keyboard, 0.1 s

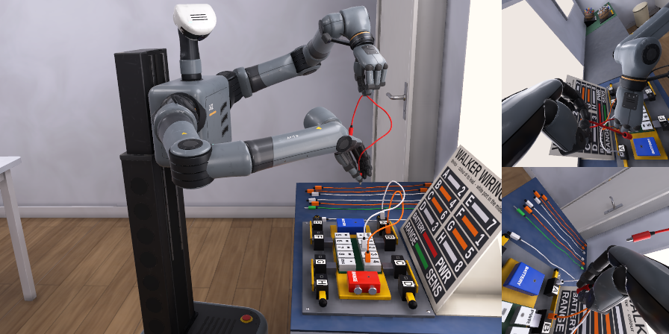R 274 418 1210, 44 90 -6, 40 -13 91, 1, tips 14 37 122, 24 55 126, 6 53 125, -13 47 121. L 302 210 1260, 0 100 -1, -28 1 96, 0, tips 17 -39 108, 24 -50 109, 6 -45 63, -14 -42 56. Base. Camera 623, -1 30 95, 100 5 0

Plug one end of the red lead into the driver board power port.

R> a1 f14 s9 i3 e1 x1 L> d3 f22 s4
